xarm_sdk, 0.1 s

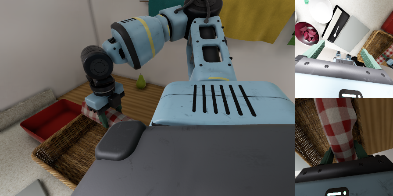R 328 -361 1061, -1 -5 -100, -25 -97 5, 56. L 484 123 1354, 0 0 -100, 0 -100 0, 110. Base. Head -72 36. Camera 108 -83 1391, 25 -77 -59, -95 -31 0
right.set_servo_cartesian([327.8, -360.7, 1060.6, 177.0, 0.1, -14.4])
right.set_gripper_position(433)
left.set_servo_cartesian([483.6, 122.7, 1354.4, 179.8, -0.2, 0.1])
left.set_gripper_position(850)
base.move(0.0, 0.0, 0.0)
head.move(-72.0, 36.1)

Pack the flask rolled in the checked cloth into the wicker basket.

right.set_servo_cartesian([323.9, -348.9, 1053.9, 176.1, 0.3, -10.7])
right.set_gripper_position(355)
left.set_servo_cartesian([483.5, 122.9, 1354.4, 179.7, -0.2, 0.1])
base.move(-0.1, 0.0, 0.0)
